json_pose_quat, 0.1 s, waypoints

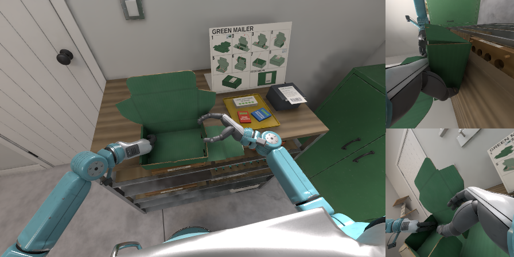R 441 -119 106, -2 99 -17, 96 7 29, 58, tips 16 10 124, 21 83 125, 4 83 125. L 489 101 34, 79 -8 -61, 5 100 -7, 9, tips 17 -35 124, 21 -59 125, 4 -60 125. Base. Camera 125 -15 545, 60 -12 -79, -20 -98 0
{"right": {"position": [0.441, -0.119, 0.106], "rotation": [0.390, -0.448, -0.619, -0.514], "gripper": 0.058, "thumb": [0.016, 0.010, 0.124], "index": [0.021, 0.083, 0.125], "middle": [0.004, 0.083, 0.125]}, "left": {"position": [0.489, 0.101, 0.034], "rotation": [0.440, 0.007, 0.897, -0.043], "gripper": 0.009, "thumb": [0.017, -0.035, 0.124], "index": [0.021, -0.059, 0.125], "middle": [0.004, -0.060, 0.125]}, "base": [0.000, 0.000, 0.000]}

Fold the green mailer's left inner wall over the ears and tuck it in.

{"right": {"position": [0.435, -0.127, 0.104], "rotation": [0.328, -0.418, -0.697, -0.481], "thumb": [0.015, 0.011, 0.124], "index": [0.021, 0.082, 0.125]}, "left": {"position": [0.490, 0.100, 0.074], "rotation": [0.473, 0.012, 0.880, -0.048], "gripper": 0.019, "thumb": [0.017, -0.029, 0.124], "index": [0.021, -0.066, 0.125], "middle": [0.004, -0.066, 0.125]}}
